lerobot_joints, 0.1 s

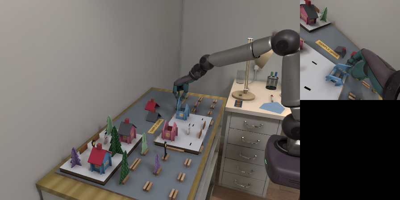R joints 5 18 -14 95 32 33 -43, 596 -101 138, 6 -2 -100, 100 7 5, 0, tips 15 39 124, 24 54 125, 6 52 126, -10 43 56, -22 42 51. Torso joints 541. Base. Camera 282 1044 631, 36 -85 -39, -92 -39 0
{"j1.pos": 4.6, "j2.pos": 17.8, "j3.pos": -14.5, "j4.pos": 94.7, "j5.pos": 31.7, "j6.pos": 33.1, "j7.pos": -42.7, "grip.pos": 0, "thumb_x.pos": 15.2, "thumb_y.pos": 39.2, "thumb_z.pos": 124.2, "index_x.pos": 23.6, "index_y.pos": 53.7, "index_z.pos": 124.9, "middle_x.pos": 6.2, "middle_y.pos": 52.3, "middle_z.pos": 125.6, "ring_x.pos": -10.0, "ring_y.pos": 42.8, "ring_z.pos": 55.6, "little_x.pos": -22.1, "little_y.pos": 41.8, "little_z.pos": 51.1, "t1.pos": 541.1, "forward.pos": 0.0, "left.pos": 0.0, "turn_left.pos": 0.0}

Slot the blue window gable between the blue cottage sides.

{"j1.pos": 4.1, "j2.pos": 18.4, "j3.pos": -15.1, "j4.pos": 95.4, "j5.pos": 33.1, "j6.pos": 32.2, "j7.pos": -44.1, "grip.pos": 0, "thumb_x.pos": 15.6, "thumb_y.pos": 55.3, "thumb_z.pos": 118.2, "index_x.pos": 21.7, "index_y.pos": 46.8, "index_z.pos": 122.7, "middle_x.pos": 5.8, "middle_y.pos": 43.1, "middle_z.pos": 121.0, "ring_x.pos": -10.0, "ring_y.pos": 43.0, "ring_z.pos": 55.3, "little_x.pos": -21.8, "little_y.pos": 41.8, "little_z.pos": 51.2, "t1.pos": 541.8, "forward.pos": 0.0, "left.pos": 0.0, "turn_left.pos": 0.0}
